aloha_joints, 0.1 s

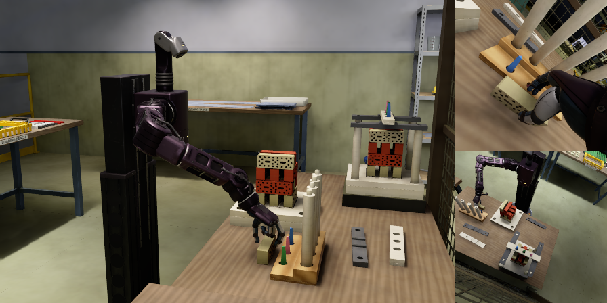R joints 89 69 -119 97 50 -33 55, 510 -346 49, 0 -1 -100, 100 -1 0, 44, tips 12 11 104, 20 68 105, 5 68 105, -8 34 55, -18 33 50. Torso joints 644. Base. Camera 750 -1594 586, -27 94 -21, 96 28 0
[1.550, 1.207, -2.073, 1.701, 0.880, -0.569, 0.959, 0.54, 0.012, 0.011, 0.104, 0.020, 0.068, 0.105, 0.005, 0.068, 0.105, -0.008, 0.034, 0.055, -0.018, 0.033, 0.050, 0.644, 0.000, 0.000, 0.000]

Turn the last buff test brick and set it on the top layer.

[1.533, 1.201, -2.069, 1.693, 0.862, -0.559, 0.976, 0.55, 0.012, 0.011, 0.104, 0.020, 0.068, 0.105, 0.005, 0.068, 0.105, -0.008, 0.034, 0.055, -0.018, 0.033, 0.050, 0.644, 0.000, 0.000, 0.000]
